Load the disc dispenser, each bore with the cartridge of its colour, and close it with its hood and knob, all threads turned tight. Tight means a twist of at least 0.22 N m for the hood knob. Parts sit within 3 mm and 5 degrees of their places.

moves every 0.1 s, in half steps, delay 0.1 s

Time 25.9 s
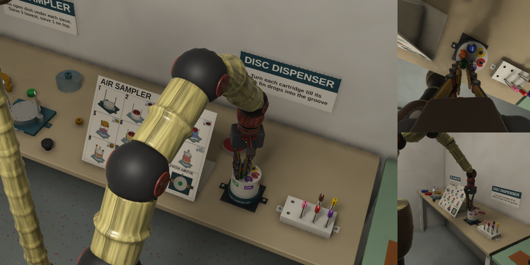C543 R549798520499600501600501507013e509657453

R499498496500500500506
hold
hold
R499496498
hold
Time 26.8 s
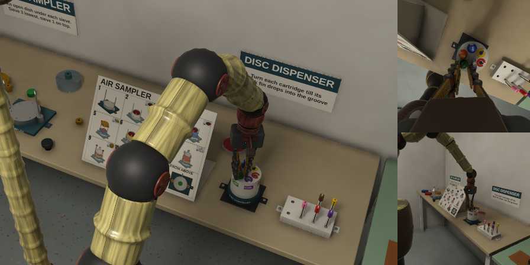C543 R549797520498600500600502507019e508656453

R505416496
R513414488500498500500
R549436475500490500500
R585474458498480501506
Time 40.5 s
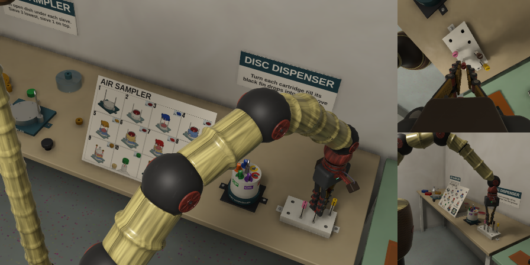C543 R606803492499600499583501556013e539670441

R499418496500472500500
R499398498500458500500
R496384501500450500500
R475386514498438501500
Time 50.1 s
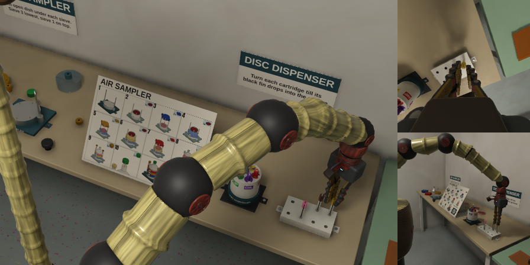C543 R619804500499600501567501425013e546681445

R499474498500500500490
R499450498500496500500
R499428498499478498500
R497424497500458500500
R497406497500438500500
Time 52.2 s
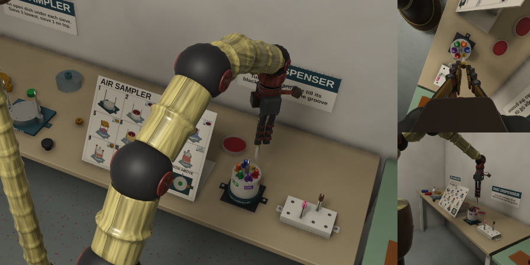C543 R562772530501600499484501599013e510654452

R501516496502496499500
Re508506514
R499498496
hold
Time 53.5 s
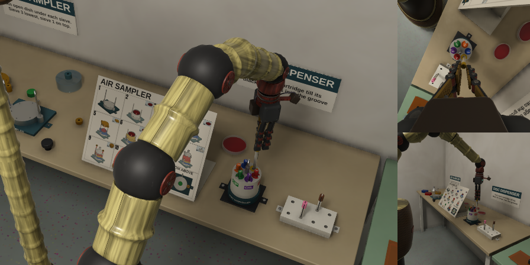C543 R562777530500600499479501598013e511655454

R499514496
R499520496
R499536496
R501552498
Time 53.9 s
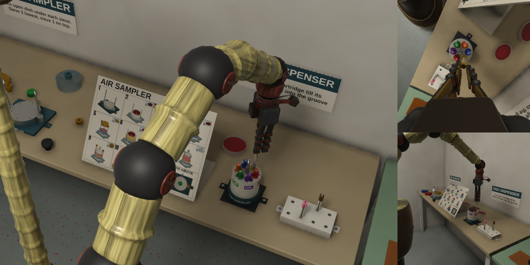C543 R562781530500600499479501598013e512657455

R501566498
R501566498501500502500
R499548498
R499528498500500500500
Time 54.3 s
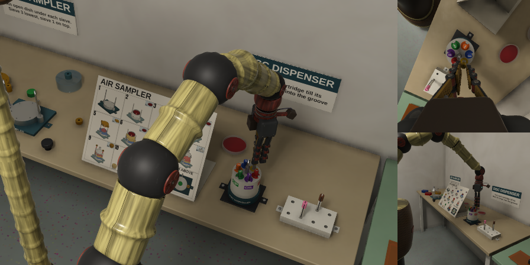C543 R562794530500600499479501598013e514663459

R499510496
hold
hold
R499498496500500500510
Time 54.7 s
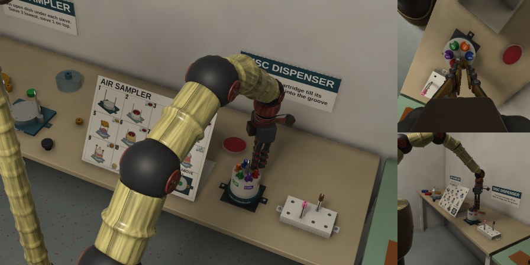C543 R562798530500600499479501598013e515666460

R499498496500500500504
hold
hold
hold
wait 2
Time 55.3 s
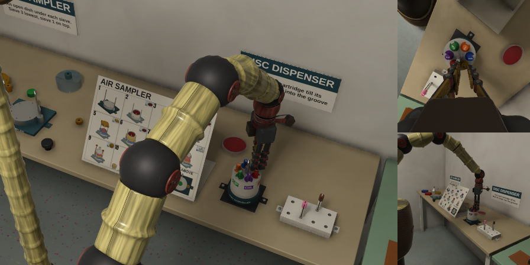C543 R562798530500600499479501598017e515666460

hold
hold
hold
R499466498
R499432498
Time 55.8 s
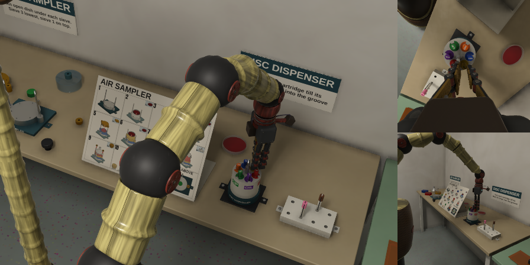C543 R562798530500600499479501598017e515666460

R504404507
R509402516
R516426533
R519458542
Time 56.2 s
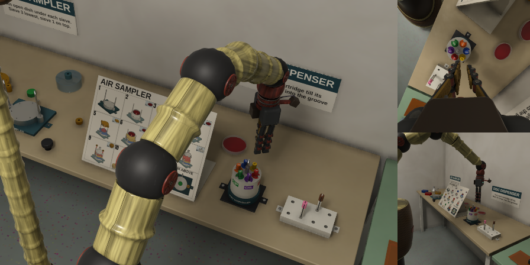C543 R563779533500600499479501598017e513659456

R512486528
R505494509
hold
hold
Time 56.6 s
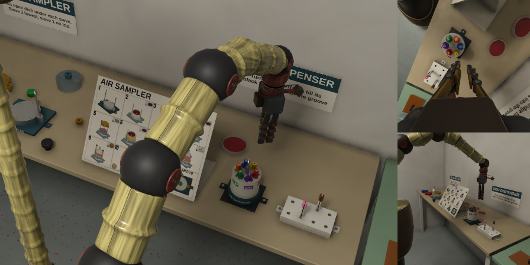C543 R566777539500600498479501598017e514661459

hold
hold
hold
R499498498
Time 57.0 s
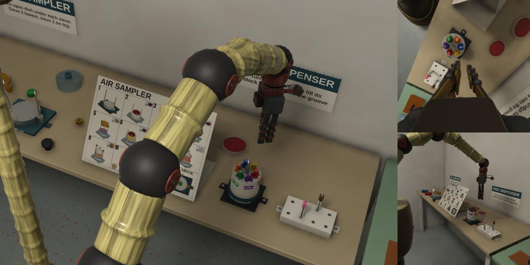C543 R565777538500600499479501598017e514661459

hold
hold
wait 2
B500505500
B500512500
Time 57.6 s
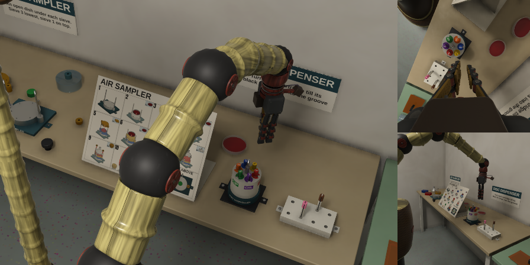C543 R565777538500600499479501598017e514661459

B500522500
B500531500
B501539500
B501546500
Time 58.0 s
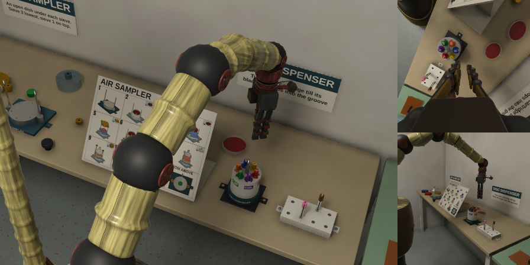C543 R560777544499600499479501598017e508661465

B501553500
B500559500
R499496498 B500563500
B501566500
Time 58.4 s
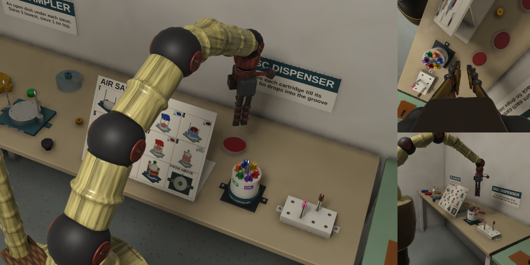C543 R545777560500600499479501598017e493661480

B501567500
B501568500
B501567499
B501565499
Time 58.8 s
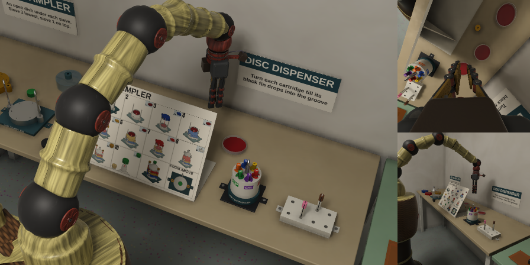C543 R526777580500600499479501598017e474661501

B500561500
B500557500
B501551500
B501544500
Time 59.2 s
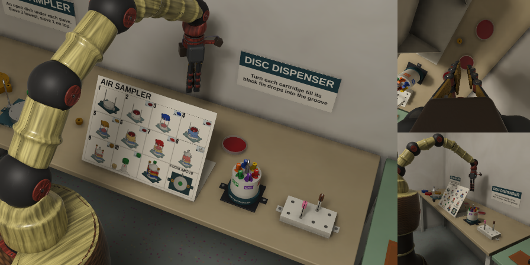C543 R506777601500600499479501598017e453661523

B500535500
B500527500
B500518500
B500509500
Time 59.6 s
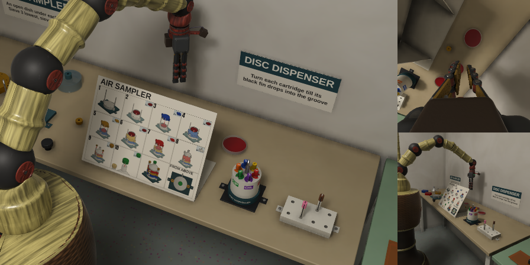C543 R497777610500600499479501598017e446661530

hold
hold
hold
hold
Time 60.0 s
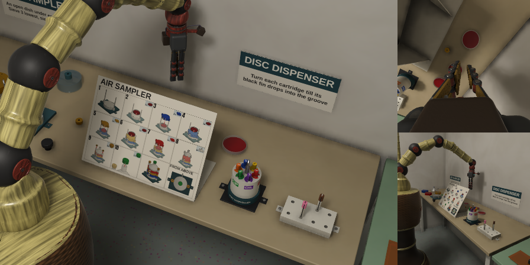C543 R496777611500600499479501598017e444661532

R474500510500502500529
R449502519500504500500
R420504532500506500500
R402504544502508499500
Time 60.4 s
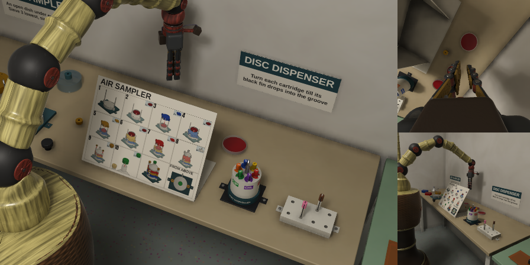C543 R491778614499600499480501598017e442661534

R390508550502510499500
R385510549500510500500
R385514549501510502500
R388514550502510501500
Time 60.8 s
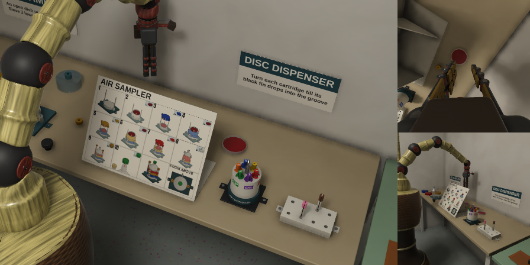C543 R469780624500600499487501599045e431661539

R388514550502510501500
R385512549502510501500
R385514549501510502500
R385514549501510502500
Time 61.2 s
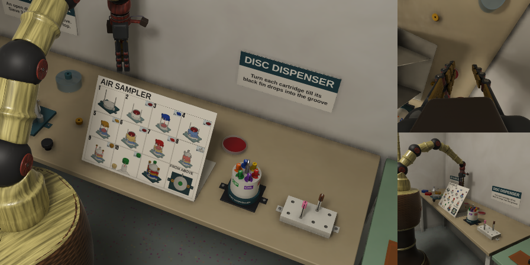C543 R446783636500600499494501600046e420665545

R387516548502510501500
R388516550502510501500
R388514550502510501500
R385516549502510501500
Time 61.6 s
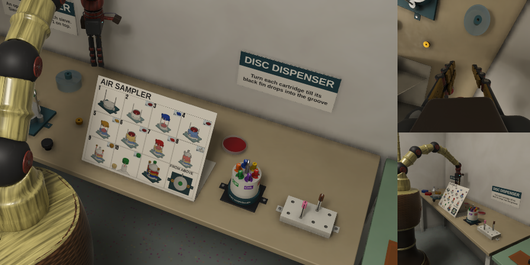C543 R422787647500600499502501600046e409672553

R385518549502510501500
R391522547502510499500
R411540537500508500500
R433556528501506502500
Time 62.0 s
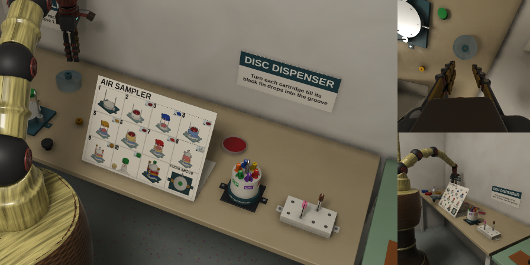C543 R398792659501600499509500600046e397683560

R465560515
R487548504
R497532497
R500518494
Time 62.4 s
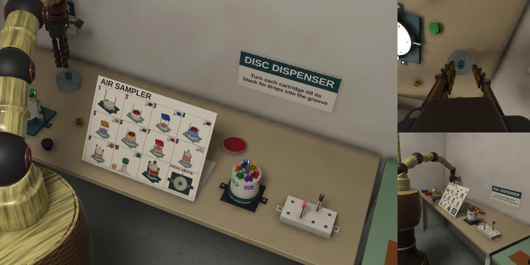C543 R389804663500600499512501599046e392695565

R501508496
R501502496502500499500
hold
hold
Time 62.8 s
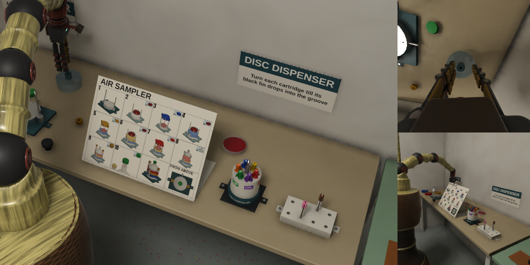C543 R389808663500600500512500599046e392697565

hold
R501494498
R506502492
R513514480
R514528477
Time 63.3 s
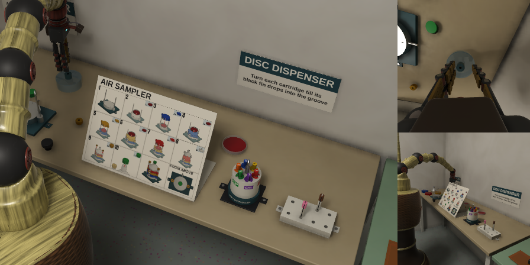C543 R389808663500600500512500599046e392696565

R509534487
R500532494500500500477
R499520496
R499504498
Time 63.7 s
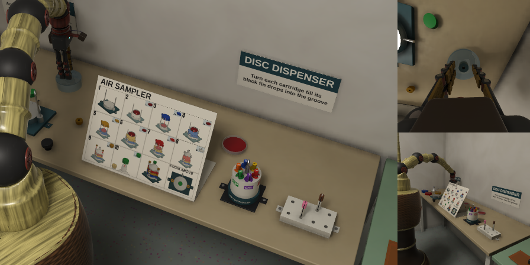C543 R391815660500600500512500599046e393698565

R501498496
hold
hold
hold
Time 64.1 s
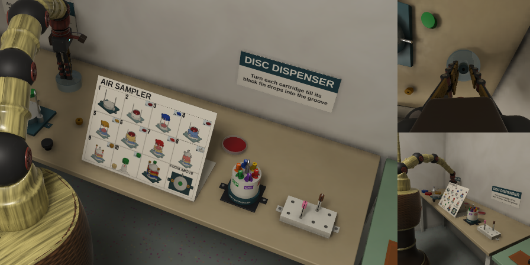C543 R391816660500600500512500599026e393699566

R499496496501500502495
hold
hold
hold
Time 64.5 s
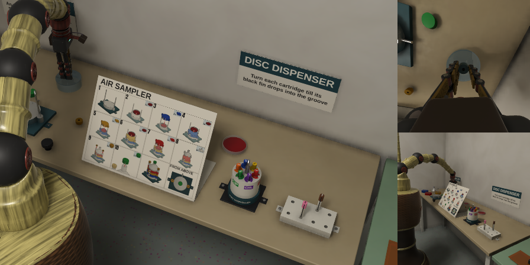C543 R391816660500600500512500599026e393699566

hold
hold
R499494496
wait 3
R501466496
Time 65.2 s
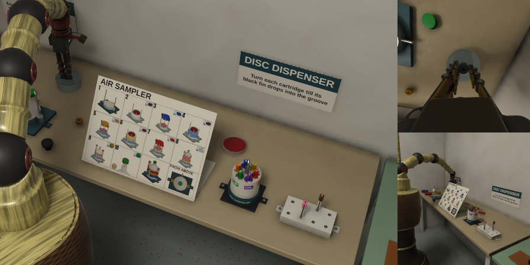C543 R390816660499600500512500599026e393699566

R501436496
R503398497
R507386489499502498500
R522378483499504498500
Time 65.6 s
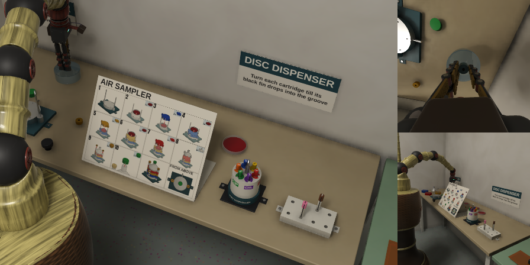C543 R391803660500600501512499599026e394691563

R543388470498508501500
R572410453498512501500
R596438438500516500500
R610464429500518500500
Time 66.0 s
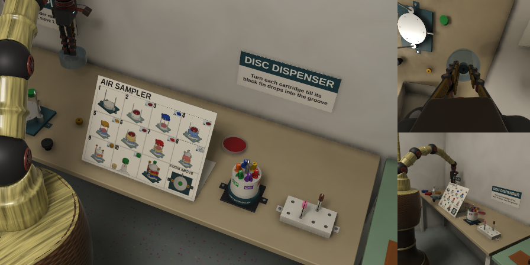C543 R402782653500600501519499598026e398674556

R614480426498520501500
R614488426498520499500
R612490427498520499500
R613488424498520499500
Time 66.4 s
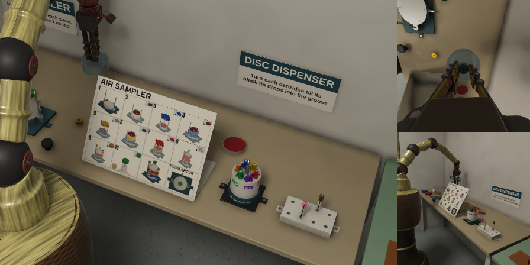C543 R425779638500600501532500595026e409662545

R613486424499520498500
R613486424499520498500
R614488426500520500500
R614490426498520501500
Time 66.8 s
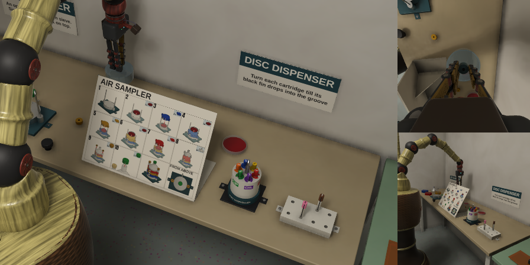C543 R449777623500600501546500589026e420655536

R614488428499520498500
R614486426499520498500
R614486426499520498500
R613488424498520499500
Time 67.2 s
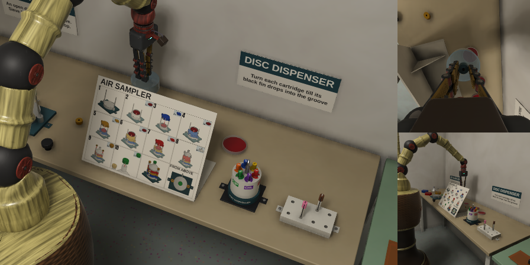C543 R472775608499600501558500581026e430651527

R614488426499520498500
R614488426499520498500
R614488426499518498500
R612488427499518498500
